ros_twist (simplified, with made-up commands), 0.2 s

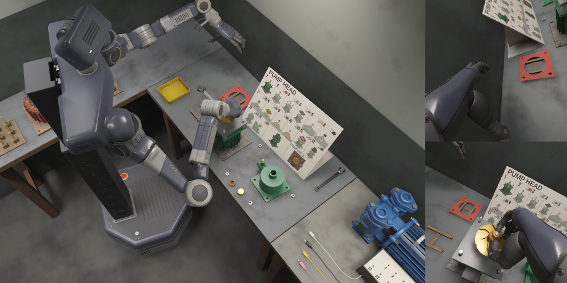R 483 -64 220, -7 24 -97, 95 31 0, 7, tips 18 32 106, 19 65 109, 7 43 75, -10 40 66, -21 39 59. L 613 315 196, 3 1 -100, -70 71 -1, 96, tips 15 36 107, 21 -130 107, 4 -130 108, -13 -131 104, -31 -125 83. Base. Camera 184 -904 1466, 14 50 -86, 95 -32 -3

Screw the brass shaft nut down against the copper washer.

right_twist: {linear: {x: 0.023, y: -0.009, z: -0.002}, angular: {x: 0.00, y: 0.00, z: 0.00}}
right_gripper: {position: 0.004}
right_thumb: {thumb_x: 0.000, thumb_y: 0.000, thumb_z: 0.000}
right_index: {index_x: -0.001, index_y: -0.008, index_z: -0.005}
right_middle: {middle_x: 0.000, middle_y: 0.000, middle_z: 0.000}
right_ring: {ring_x: 0.000, ring_y: 0.000, ring_z: 0.000}
right_little: {little_x: 0.000, little_y: 0.000, little_z: 0.000}
left_twist: {linear: {x: 0.002, y: -0.011, z: 0.002}, angular: {x: 0.00, y: 0.00, z: 0.00}}
left_gripper: {position: 0.096}
left_thumb: {thumb_x: 0.000, thumb_y: 0.000, thumb_z: 0.000}
left_index: {index_x: 0.000, index_y: 0.000, index_z: 0.000}
left_middle: {middle_x: 0.000, middle_y: 0.000, middle_z: 0.000}
left_ring: {ring_x: 0.000, ring_y: 0.000, ring_z: 0.000}
left_little: {little_x: 0.000, little_y: 0.000, little_z: 0.000}
cmd_vel: {linear: {x: 0.000, y: -0.004}, angular: {z: -0.02}}
